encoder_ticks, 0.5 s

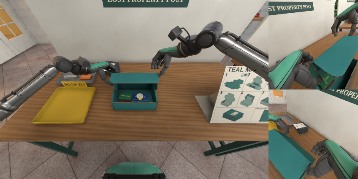R joints 77 55 -58 112 75 -67 42, 523 -108 1010, -9 31 -95, 95 30 1, 50, tips 15 14 125, 21 79 125, 4 79 125, -13 80 122, -27 82 109. L joints 45 53 -36 112 78 -52 19, 523 107 954, -3 -50 -86, -88 42 -21, 50, tips 15 -14 125, 21 -80 125, 4 -80 125, -13 -79 122, -27 -82 109. Torso joints 229. Base. Head 0 39. Camera 147 1 1278, 68 0 -73, 0 -100 0
2920,2675,1391,3326,2900,1286,2527,50,15,14,125,21,79,125,4,79,125,-13,80,122,-27,82,109,2565,2655,1644,3319,2934,1454,2266,50,15,-14,125,21,-80,125,4,-80,125,-13,-79,122,-27,-82,109,229,0,0,2048,2049,2492

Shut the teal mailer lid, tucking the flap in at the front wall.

3088,2388,1277,3216,2790,973,2774,42,17,16,124,21,79,125,4,79,125,-13,80,122,-27,82,109,2565,2655,1643,3320,2935,1454,2267,49,15,-14,124,22,-78,125,4,-80,125,-13,-80,122,-28,-82,109,228,0,0,2048,2050,2492
